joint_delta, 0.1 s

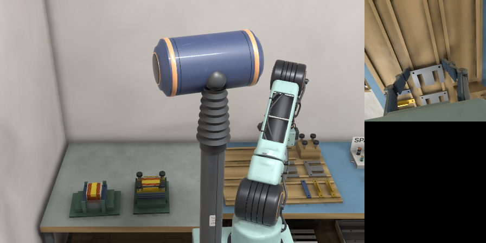R joints 24 49 5 86 -5 46 -106, 559 -197 32, 0 0 -100, 100 -1 0, 101. Torso joints 346. Base. Camera -963 244 1170, 85 -4 -52, -6 -100 -1

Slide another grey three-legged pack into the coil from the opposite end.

R500501500499500500500485 B500500500
